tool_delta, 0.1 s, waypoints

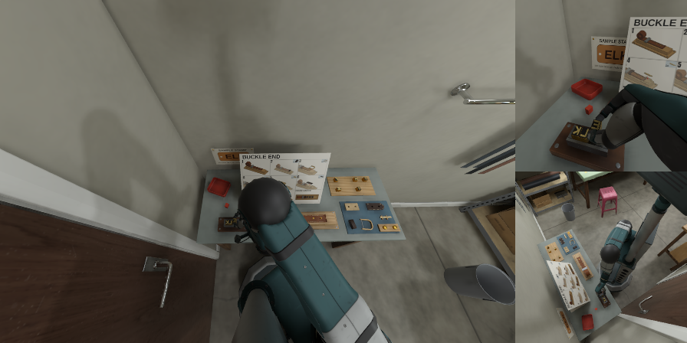R -104 813 205, -63 77 4, 6 0 100, 9, tips 15 30 125, 15 62 125, 7 44 65. Base. Head 55 60. Camera 904, 0 87 50, 100 0 0

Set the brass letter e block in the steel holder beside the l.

R500497505500501499491t500507498i501494498m500500500 B500500500 E499500
